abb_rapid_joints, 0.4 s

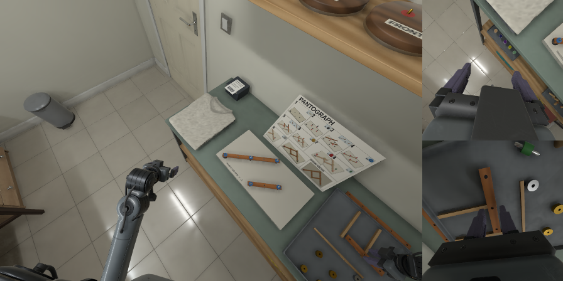R joints 39 89 -93 79 -36 8 35, 222 -672 58, 0 0 -100, -76 65 0, 32. L joints -27 -1 3 133 -3 -78 0, 369 261 163, 47 2 -88, 1 -100 -2, 94. Torso joints 574. Base. Camera 220 14 865, 42 10 -90, 23 -97 0
T_ROB_R: MoveAbsJ [39.2,88.9,-93.4,79.4,-36.1,7.8,34.6], vmax, fine, tool0;
T_ROB_R: g_MoveTo 32.1;
T_ROB_L: MoveAbsJ [-26.8,-1.3,3.2,132.5,-3.4,-77.6,0.2], vmax, fine, tool0;
T_ROB_L: g_MoveTo 94.0;
Set_torso [573.7];
Set_base [0.0,0.0,0.0];

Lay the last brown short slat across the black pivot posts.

T_ROB_R: MoveAbsJ [37.3,85.4,-94.3,75.6,-33.2,8.4,35.1], vmax, fine, tool0;
Set_base [-0.1,-0.1,0.0];
